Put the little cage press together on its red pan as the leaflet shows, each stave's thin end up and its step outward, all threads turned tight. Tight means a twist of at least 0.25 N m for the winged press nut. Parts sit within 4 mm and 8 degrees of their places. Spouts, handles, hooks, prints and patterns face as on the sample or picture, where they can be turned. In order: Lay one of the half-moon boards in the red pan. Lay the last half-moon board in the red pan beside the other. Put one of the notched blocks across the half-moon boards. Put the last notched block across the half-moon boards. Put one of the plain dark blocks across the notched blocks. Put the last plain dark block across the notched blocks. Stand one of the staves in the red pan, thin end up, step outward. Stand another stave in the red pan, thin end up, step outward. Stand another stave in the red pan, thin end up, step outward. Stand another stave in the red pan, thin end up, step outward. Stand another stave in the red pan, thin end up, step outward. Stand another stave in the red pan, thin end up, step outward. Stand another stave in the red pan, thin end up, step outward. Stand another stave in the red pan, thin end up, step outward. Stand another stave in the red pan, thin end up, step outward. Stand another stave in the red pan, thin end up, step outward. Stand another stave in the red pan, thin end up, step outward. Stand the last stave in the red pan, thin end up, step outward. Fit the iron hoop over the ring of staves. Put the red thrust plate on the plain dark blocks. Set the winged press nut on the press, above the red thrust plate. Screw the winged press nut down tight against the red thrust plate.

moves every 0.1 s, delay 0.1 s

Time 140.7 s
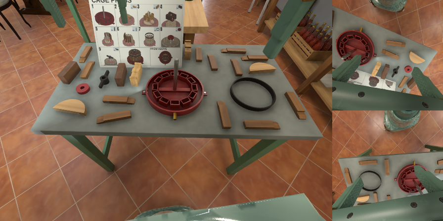C555 R551534299500600500401500488110e614509281 L462535328500600500401500488110e408493281

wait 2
Re501499500 Le499499500
R500501500e502497499 L500501500e499497500
Re502494498 Le498495500
Re503493497 Le498494500
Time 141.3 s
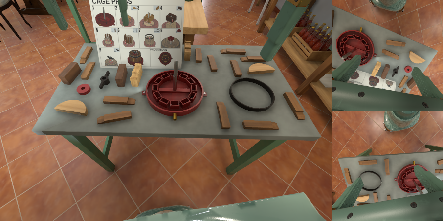C555 R550536300500600500401500488110e614510282 L462538329500600500401500488110e408495282

Re503492497 Le498492500
Re503491497 Le498492500
R500500500e503490496 Le498491500
Re503490496 L500500499e498492500
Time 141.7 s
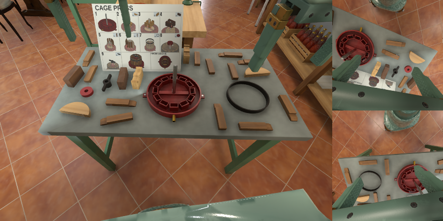C555 R550544303500600500401500488110e615515283 L462546331500600500401500488110e406500285

Re503490497 Le498492500
R500499500e502491497 L500499500e499492500
Re502492497 Le499494500
Re501494498 L500499499e499496500
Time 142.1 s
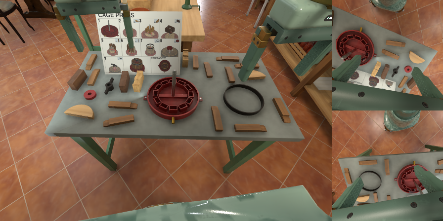C555 R550552305500600500401500488110e615518285 L461554334500600500401500488110e406504288

R500498499 Le499496499
R500499499
hold
hold
hold
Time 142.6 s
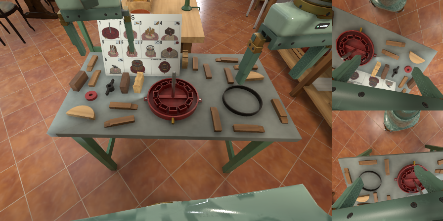C555 R550554306500600500401500488110e616519285 L461556335500600500401500488110e405505289

hold
L497504500500496500472
L492510502500492501500
L484521504501486502500
L476531505501481503500
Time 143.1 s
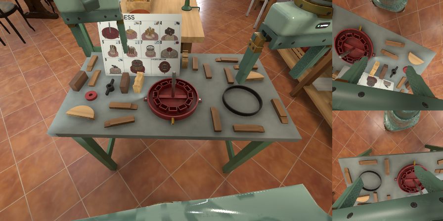C555 R550554306500600500401500488110e616519285 L460558335499600500401499483082e405506288

L469541507502478503500
L465547508502477503500
L463550508502478503500
L463550509502479503500
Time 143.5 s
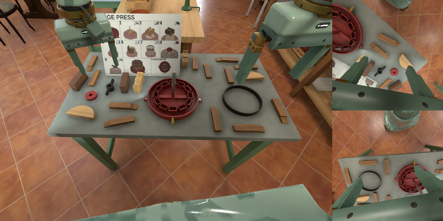C555 R550554306500600500401500488110e616519285 L446576339495600501413496451082e397515288

L463551509502479502500
L463551508503479502500
L463551508503480503500
L464550509503480503500
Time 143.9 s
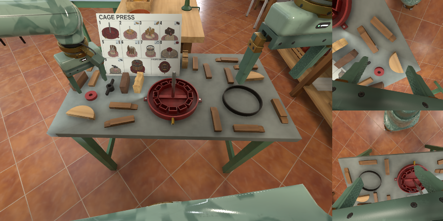C555 R550554306500600500401500488110e616519285 L433595342491600501429495430082e393523287

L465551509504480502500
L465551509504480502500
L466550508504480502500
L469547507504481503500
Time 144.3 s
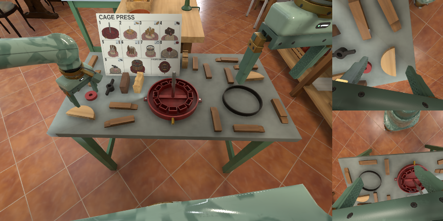C555 R550554306500600500401500488110e616519285 L418617346487599502452496412082e391535287

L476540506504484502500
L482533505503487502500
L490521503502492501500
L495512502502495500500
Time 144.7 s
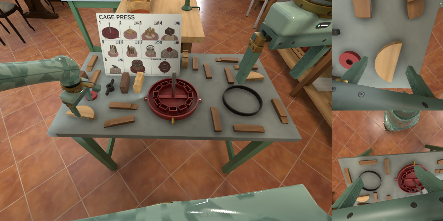C555 R550554306500600500401500488110e616519285 L407634349484599503474499403082e393545287

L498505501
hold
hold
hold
